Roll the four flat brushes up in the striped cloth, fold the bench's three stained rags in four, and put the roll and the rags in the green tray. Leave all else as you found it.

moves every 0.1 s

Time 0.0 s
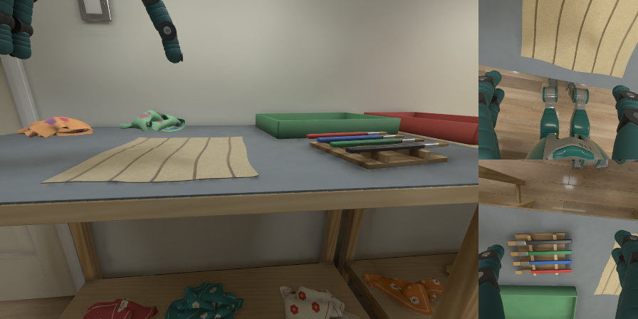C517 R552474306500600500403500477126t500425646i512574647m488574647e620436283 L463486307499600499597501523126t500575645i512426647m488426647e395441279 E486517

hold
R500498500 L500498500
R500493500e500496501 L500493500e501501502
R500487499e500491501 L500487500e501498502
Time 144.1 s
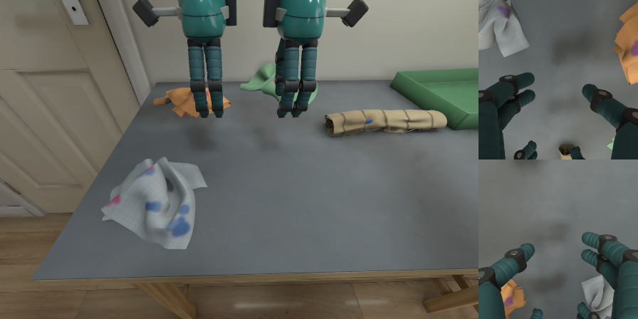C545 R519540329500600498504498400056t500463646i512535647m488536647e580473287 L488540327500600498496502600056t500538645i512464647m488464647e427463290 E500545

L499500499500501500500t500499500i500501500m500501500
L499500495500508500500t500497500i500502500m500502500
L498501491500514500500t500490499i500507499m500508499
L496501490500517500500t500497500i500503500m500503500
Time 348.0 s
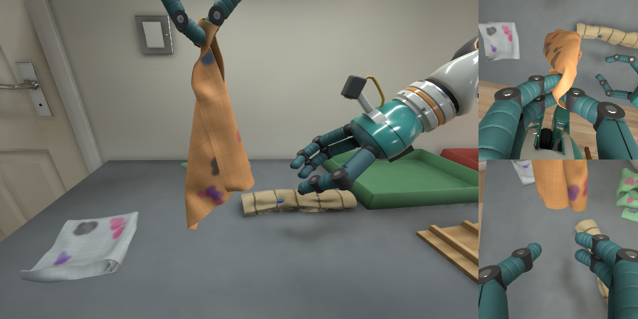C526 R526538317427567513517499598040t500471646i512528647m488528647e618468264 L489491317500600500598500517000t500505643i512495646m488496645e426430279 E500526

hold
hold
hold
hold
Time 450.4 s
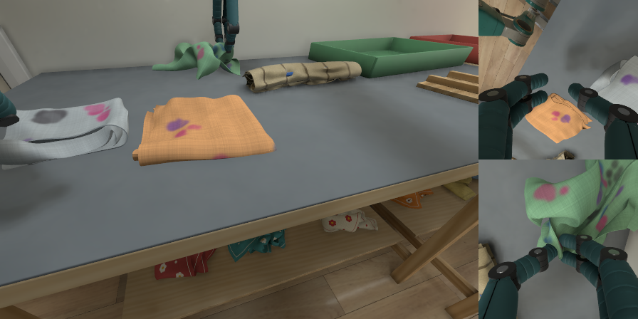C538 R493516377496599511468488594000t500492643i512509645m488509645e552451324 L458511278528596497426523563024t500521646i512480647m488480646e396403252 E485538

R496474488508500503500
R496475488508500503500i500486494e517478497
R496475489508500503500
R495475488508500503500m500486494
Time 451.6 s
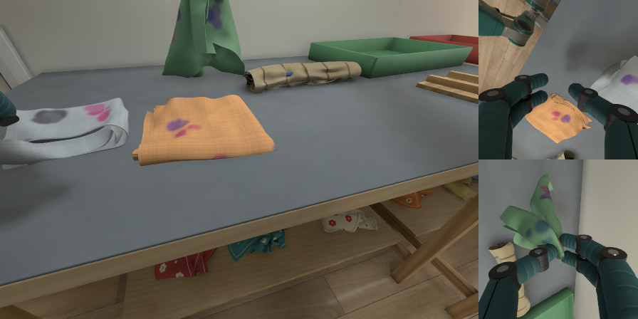C538 R488482357482584551473446580000t500493643i512509646m488510645e572429317 L458511278528596497426523563024t500521646i512480647m488480646e396403252 E485538

R500486486506500502500e506490495
Re501498499
hold
hold
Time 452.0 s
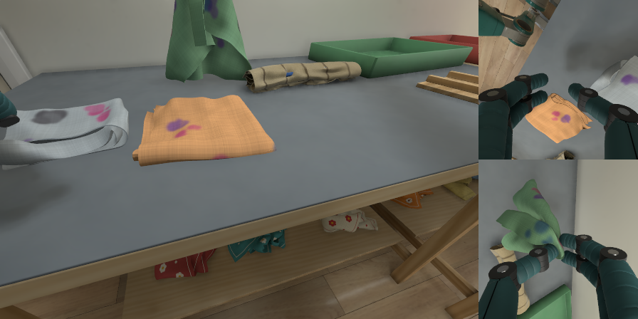C538 R488480355482582554474443578000t500493643i512509646m488510645e574427316 L458511278528596497426523563024t500521646i512480647m488480646e396403252 E485538

hold
R500496500501500500500e499501501 L500497500
R500488500e501506503 L500490500e499492498
R500479499501500500500e501504503 L500481500501500500500e498485496
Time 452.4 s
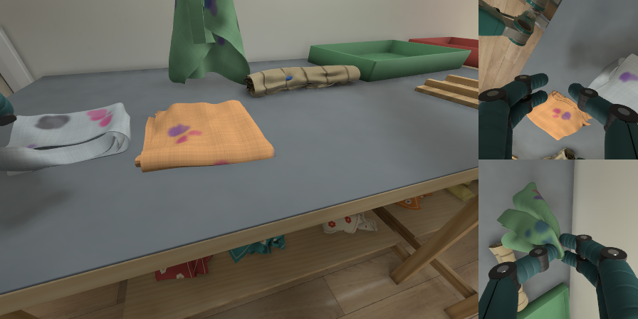C538 R489479354482582555474443578000t500493643i512509646m488510645e574431316 L459511277527596497426523563024t500521646i512480647m488480646e396404251 E485538

R500473499501500500500e500498501 L500475501e498480494
R499468499e499493499 L500471501501500500500e497479491
R500472500501500500500t500515492e499492497 L500473500e497481491
R500476500e499489495 L500477500e499481493
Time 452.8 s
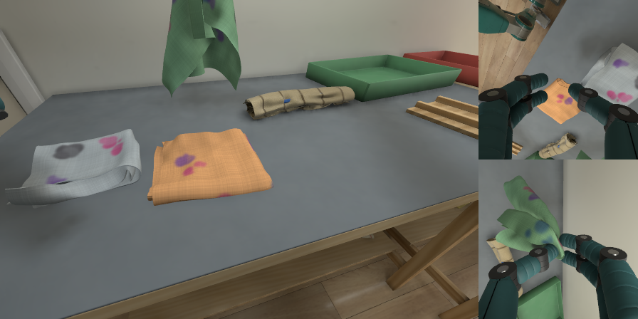C538 R489477352482581556474441577000t500493643i512509646m488510645e574440315 L459510276527596499426522563024t500521646i512480647m488480646e395407246 E485538

R500477500501500500500e499488494 L500478500501500501500e501481494
R500479499e499488492 L500480500e502481494
R500480499e499488490 L500480499e502482493
R500482500e498490489 L500481500e502484492
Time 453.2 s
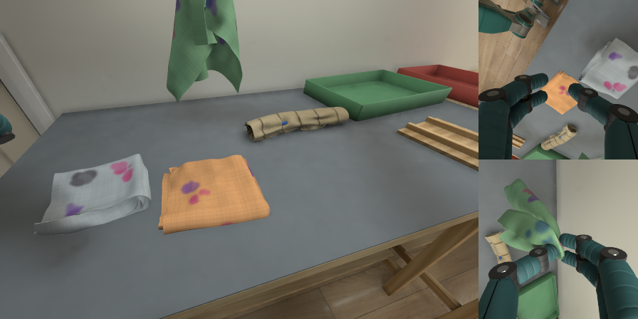C538 R489480351482581556474441576000t500493643i512509646m488510645e573446310 L459513275526596500425521563024t500521646i512480647m488480646e396411242 E485538

R499487501e496495488 L500485499499500499500e502489492
R499496502499500500500e495501486 L500492499498500499500e502495495
R499504502498500500500e495509491 L499499500498500499500e500503498
R499508502e497512498 L500504500e498506502
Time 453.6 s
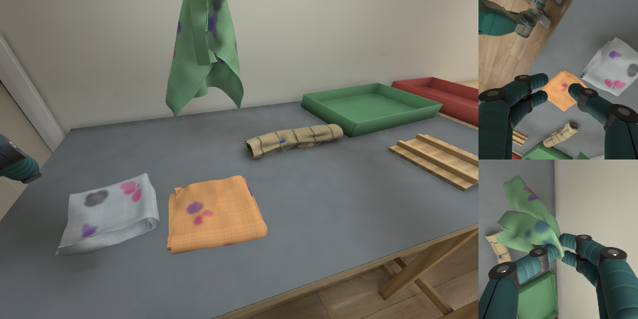C538 R489489351482582554474443578000t500493643i512509646m488510645e572456304 L459521274528596497426523563024t500521646i512480647m488480646e397418239 E485538

hold
hold
hold
R501498498 L500498499500500500500
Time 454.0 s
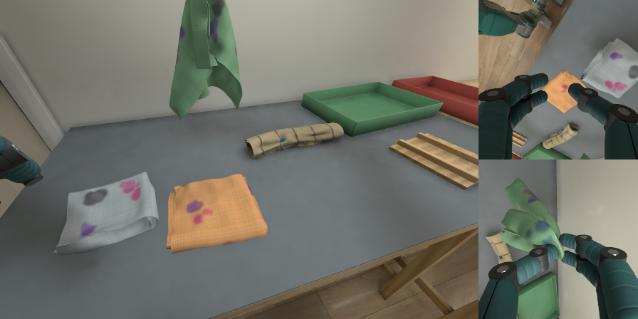C538 R489489351482582554474443578000t500493643i512509646m488510645e571457305 L460520274528596497426523563024t500521646i512480647m488480646e396418240 E485538

hold
hold
hold
hold
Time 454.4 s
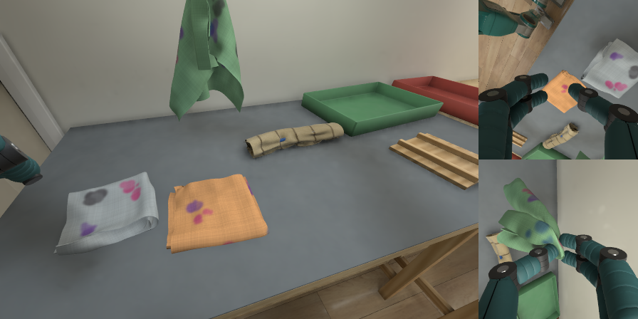C538 R489489351482582554474443578000t500493643i512509646m488510645e571457305 L459520274528596497426524563024t500521646i512480647m488480646e396418239 E485538

hold
hold
hold
hold
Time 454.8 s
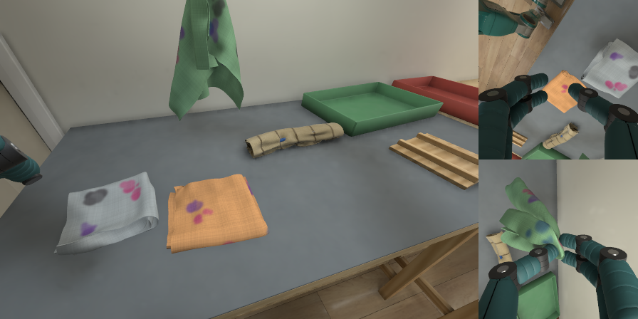C538 R489489351482582554474443578000t500493643i512509646m488510645e571457305 L459520274528596497426524563024t500521646i512480647m488480646e396418239 E485538

hold
hold
hold
hold
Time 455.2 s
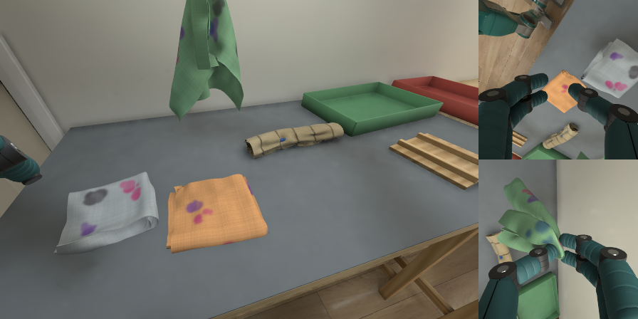C538 R489489351482582554474443578000t500493643i512509646m488510645e571457305 L459520274528596497426524563024t500521646i512480647m488480646e396418239 E485538

hold
hold
hold
hold
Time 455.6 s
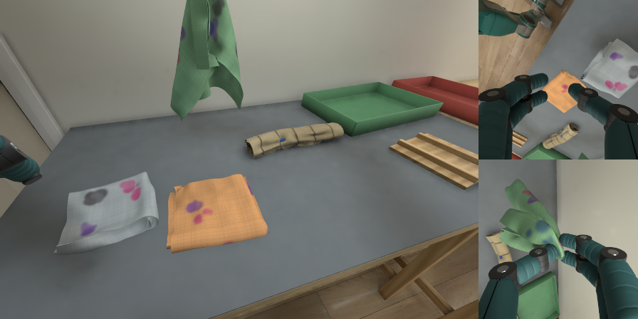C538 R489489351482582554474443578000t500493643i512509646m488509645e571457305 L459520274528596497426524563024t500521646i512480647m488480646e396418239 E485538

hold
hold
hold
hold
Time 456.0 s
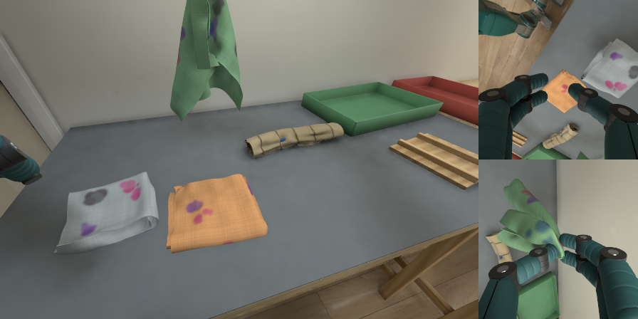C538 R489489351482582554474443578000t500493643i512509646m488509645e571457305 L459520274528596497426524563024t500521646i512480647m488480646e396418239 E485538

hold
hold
hold
hold
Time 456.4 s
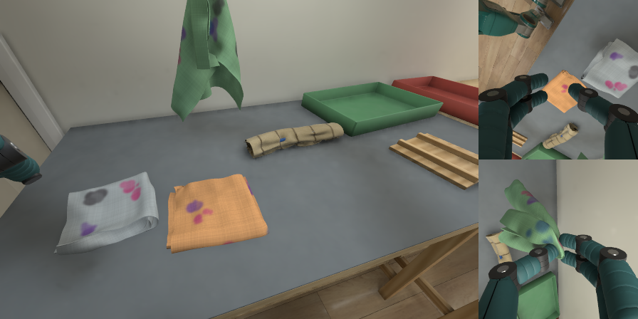C538 R489489351482582554474443578000t500493643i512509646m488509645e571457305 L459520274528596497426524563024t500521646i512480647m488480646e396418239 E485538

hold
hold
hold
hold
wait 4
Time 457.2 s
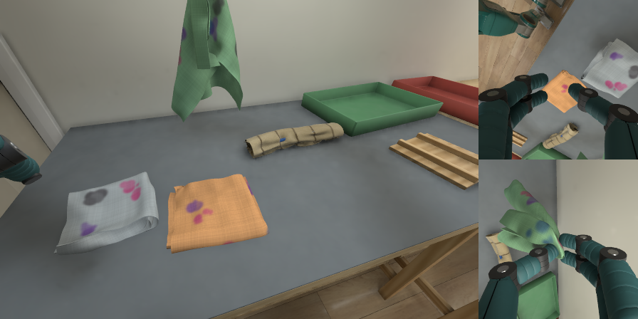C538 R489489351482582554474443578000t500493643i512509646m488509645e571457305 L459520274528596497426524563024t500521646i512480647m488480646e396418239 E485538

R499499486497500499500
R499497472494500498500
R499496467493500497500
R499498467493500497500
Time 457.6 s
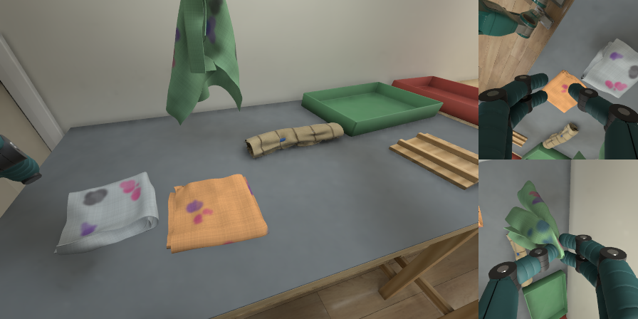C538 R489488340484587548472450582000t500494643i512508646m488508645e570456305 L459520274528596497426524563024t500521646i512480647m488480646e396418239 E485538

R499498467493500497500
R499497468492500498500
R498497468492500498500
R499498470493500497500
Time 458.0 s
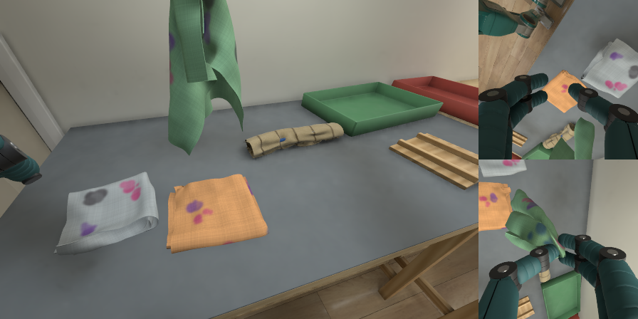C538 R488487325487592538471460587000t500494643i512508645m488507645e568455305 L459520274528596497426524563024t500521646i512480647m488480646e396418239 E485538

R499499481
hold
R500500500499500500500
hold
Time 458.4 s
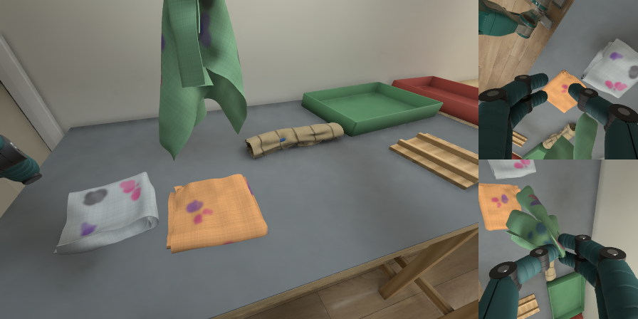C538 R488487322488593535470463588000t500494643i512508645m488507645e566454305 L459520274528596497426524563024t500521646i512480647m488480646e396418239 E485538

hold
B499498500
B496493500
B492486500
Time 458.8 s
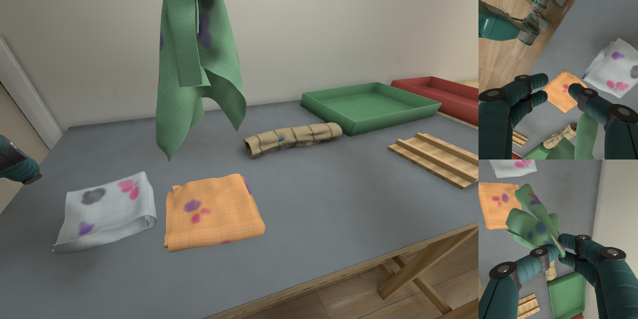C538 R488487322488593535470463588000t500494643i512508645m488507645e566454305 L460520274528596497426524563024t500521646i512480647m488480646e396418239 E485538

B489480500
B487475500
B485471500
B484468500
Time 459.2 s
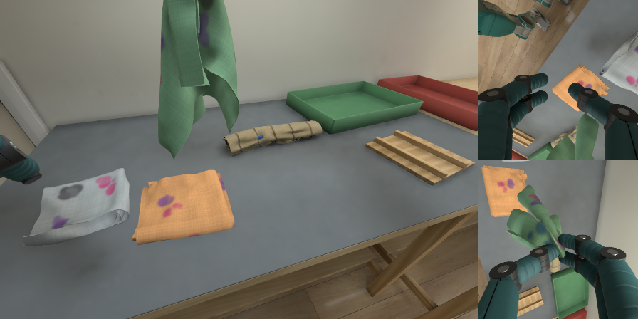C538 R488487322488593535470463588000t500494643i512508645m488507645e565454305 L460520274528596497426524563024t500521646i512480647m488480646e395418240 E485538

B483467500
B482466500
B481466500
B482467500
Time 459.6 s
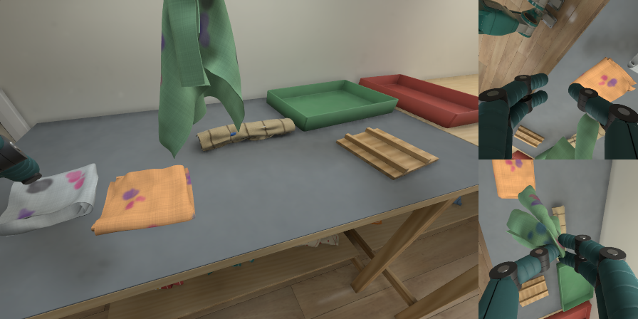C538 R488487322488593535470463588000t500494643i512508645m488507645e564454306 L459520274528596497426524563024t500521646i512480647m488480646e394418240 E485538

B484469500
B486473500
B488477500
B491483500
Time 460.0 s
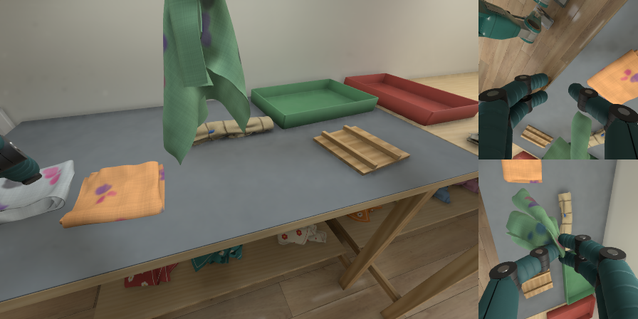C538 R488487322488593535470463588000t500494643i512508645m488507645e565454305 L459520274528596497426524563024t500521646i512480647m488480646e395418240 E485538

B494489500
R498500500 B497495500
hold
hold
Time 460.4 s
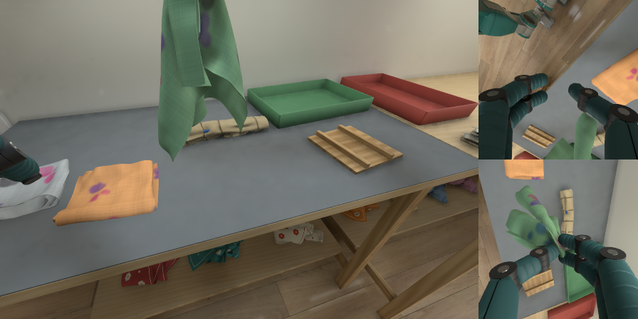C538 R488487322488593535470463588000t500494643i512508645m488507645e566454305 L459520274528596497426524563024t500521646i512480647m488480646e396418239 E485538

hold
hold
hold
E507492
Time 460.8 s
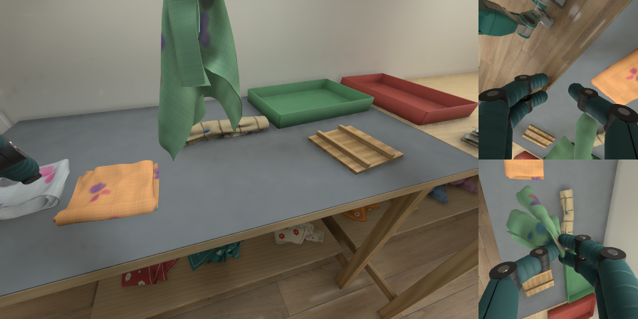C538 R488487322488593535471463588000t500494643i512508645m488507645e566454305 L460520274528596497426524563024t500521646i512480647m488480646e396418239 E485538

E522472
E539451
E545443
E534457
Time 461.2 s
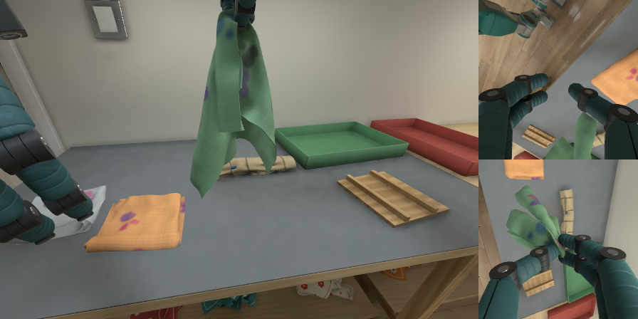C527 R502491321494593537484463591000t500494643i512508645m488507645e577458293 L467524278527596493436524573024t500521646i512480647m488480646e399422253 E494527

hold
hold
hold
hold
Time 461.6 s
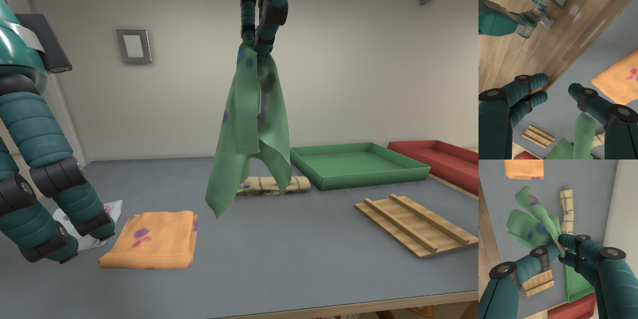C524 R506492321495593537488463592000t500494643i512508645m488507645e580459289 L469525279527596491439524576024t500521646i512480647m488480646e400424257 E496524

hold
hold
hold
hold
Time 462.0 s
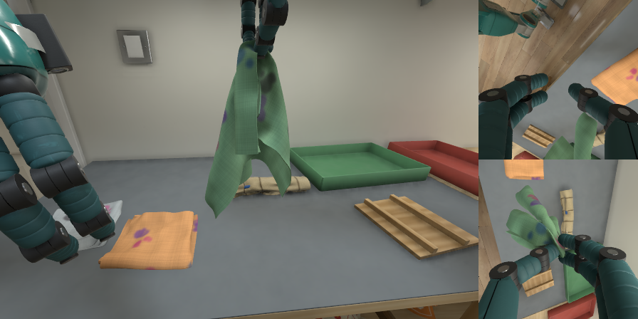C524 R506492321495593537488463592000t500494643i512508645m488507645e580459289 L469525279527596491439524576024t500521646i512480647m488480646e400424257 E496524

R500501501500503500500 L500500502504506499500t500506500i500494500m500494500
R501502502500506500500e499493500 L500500504509512499500
R501502503500507500500 L500500504510514499500
R501501503500507500500e498492499 L501499504510514499500
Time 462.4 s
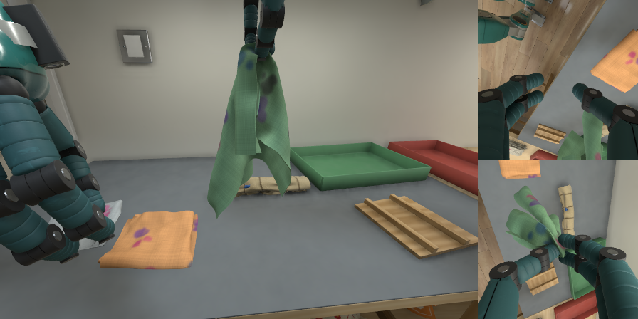C524 R507492322499593537496463593000t500494643i512508645m488507645e579458289 L469525281527596498454515587034t500526646i512475647m488474646e399423257 E496524

R500501502500506500500 L501499505511515499500
R500502502500506500500 L500499505511515499500
R501504503500507500500e497497500 L500501504510514498500
R501502503500507500500e498492499 L500500504510514498500
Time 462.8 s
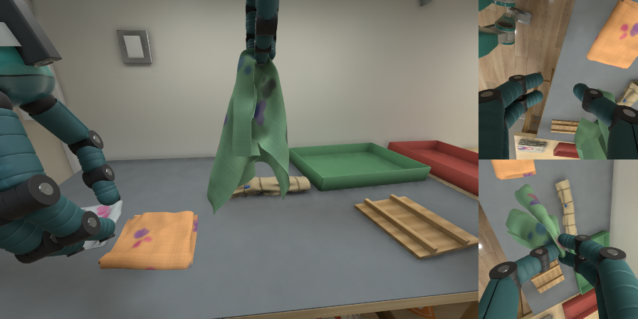C524 R507494323502593537505463593000t500494643i512508645m488507645e578456289 L469525283531595507475501597035t500527646i512474647m488474646e398424255 E496524

R501501503500507500500i500487494 L500499504510514499500
R501502502500507500500e497493500 L500500504510514499500
R501502502500507500500 L500500504510514499500
R501501503500507500500 L500500505510514499500
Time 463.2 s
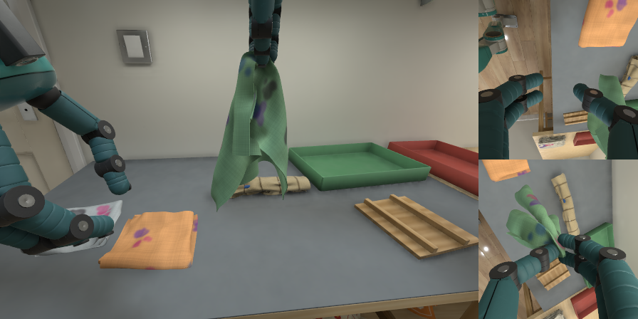C524 R507494324506593537515463592000t500494643i512508645m488507645e576453289 L470525285534593514496486599035t500527646i512474647m488474646e395424254 E496524

R500501503500507500500 L500500505510514499500
R501502503500507500500 L499500504510514499500e486512496
R501502502500506500500 L500500504510514498500
R500502502500506500500 L500500505510514498500
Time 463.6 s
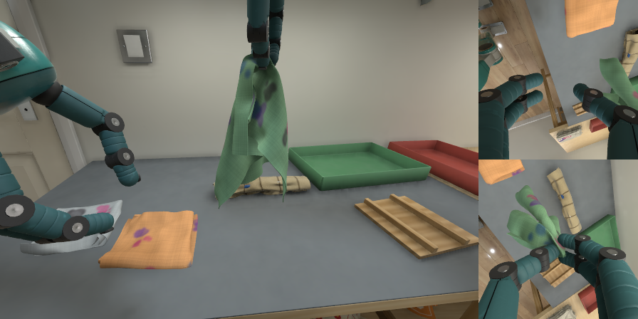C524 R508495325510593536524463590000t500494643i512508645m488507645e575453289 L470524287541589520516471594035t500527646i512474647m488474646e391428252 E496524

R500501503500507500500e496495499 L500499505511514499500
R501502503500507500500 L500500505510514499500
R501502503500507500500e497492499 L500501504510514499500
R501503503500507500500 L499501505510514499500
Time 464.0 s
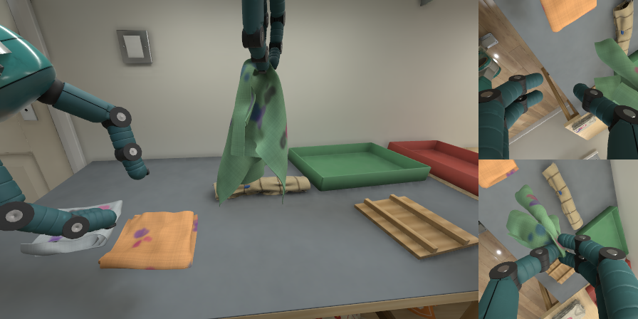C524 R508496326514593535533463587000t500494643i512508645m488507645e573451289 L470525289547585524535457583035t500527646i512474647m488474646e388430251 E496524

R501501503500507500500 L499500505510514498500e490509495
R500501502500507500500 L500499505510514498500e489512495
R500502502500507500500 L500500505510514499500e491510496
R501503503500506500500 L500501505511514500500e492510497
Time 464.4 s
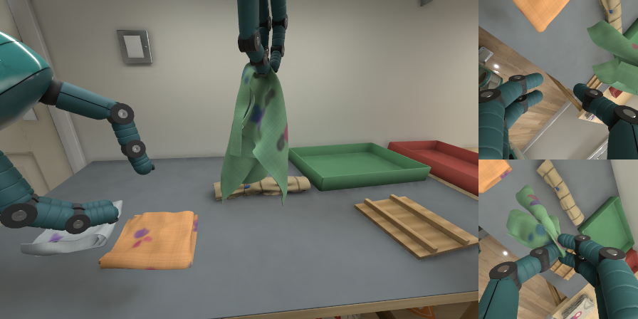C524 R509497327517593533543463583000t500494643i512507645m488507645e571451289 L470525292554580526551445566035t500527646i512474647m488474646e384435249 E496524

R501501503501506500500e497495499 L502500506512512502500e494511499
R501503502500507500500 L504501506513509504500
R500501502500506500500e496492499 L505500507514508506500
R501502502500506500500 L505500507515508506500
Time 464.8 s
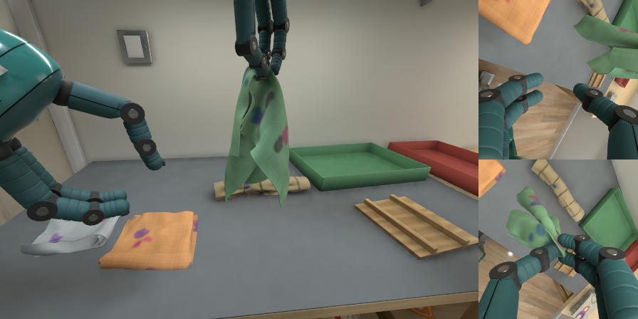C524 R509498328521593531550462578000t500494643i512507645m488507645e569449289 L472525295553578534563437545035t500527646i512474647m488474646e382439250 E496524

R501501503500507500500 L505500507515508506500
R501502503500506500500 L504501507515508506500
R500502502500506500500 L505501507515508506500
R500502502500506500500 L505501507515507506500
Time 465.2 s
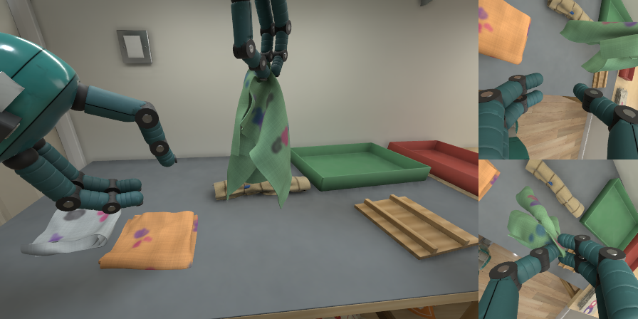C524 R509498329524593529557463573000t500494643i512507645m488507645e567449289 L474525298551573544573436522035t500527646i512474647m488474646e381445252 E496524

R501501502500506500500 L505500507515507506500e501510506
R501501503500507500500 L505500507515508506500
R501501503500507500500 L505501507515508506500
R500502502500506500500e496497500 L505501507515508506500e497520504
